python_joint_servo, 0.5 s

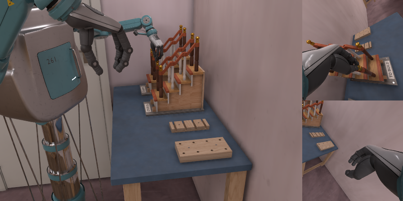R joints 85 40 -26 59 75 -102 -32, 548 -362 1433, 3 7 -100, 71 70 7, 25, tips 15 27 124, 24 67 126, 7 67 126. L joints -27 66 41 85 97 -76 -53, 323 576 1176, -1 0 -100, -86 52 1, 0, tips 16 -41 124, 26 -52 126, 5 -45 123. Torso joints 542. Base. Camera 825 -829 1597, -33 84 -42, 94 35 -4
right.servo_j([1.475, 0.694, -0.459, 1.024, 1.306, -1.788, -0.559])
right.gripper.move(0.025)
right.move_thumb(0.015, 0.027, 0.124)
right.move_index(0.024, 0.067, 0.126)
right.move_middle(0.007, 0.067, 0.126)
left.servo_j([-0.470, 1.153, 0.715, 1.478, 1.692, -1.324, -0.928])
left.gripper.move(0.000)
left.move_thumb(0.016, -0.041, 0.124)
left.move_index(0.026, -0.052, 0.126)
left.move_middle(0.005, -0.045, 0.123)
torso.move(0.542)
base.move(0.000, 0.000, 0.000)

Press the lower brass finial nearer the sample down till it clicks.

right.servo_j([1.481, 0.688, -0.462, 1.020, 1.303, -1.788, -0.557])
right.move_index(0.024, 0.067, 0.125)
left.servo_j([-0.468, 1.143, 0.702, 1.475, 1.685, -1.316, -0.932])
left.move_thumb(0.016, -0.044, 0.123)
left.move_index(0.024, -0.049, 0.125)
left.move_middle(0.005, -0.045, 0.124)
